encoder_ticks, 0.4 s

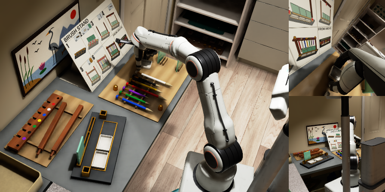R joints 42 29 87 -53 51 57, 525 -532 936, 0 0 -100, 3 -100 0, 66, tips 21 23 177, 34 110 178, 9 110 177, -14 58 94, -30 55 84. Torso joints 461. Base. Camera 221 838 2159, 13 -67 -73, -96 -26 7
2528,2379,3037,1449,2624,2693,66,21,23,177,34,110,178,9,110,177,-14,58,94,-30,55,84,461,0,0,2048

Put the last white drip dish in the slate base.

2531,2380,3036,1461,2623,2685,57,21,28,177,34,106,178,9,106,178,-14,58,93,-30,56,84,461,0,0,2048
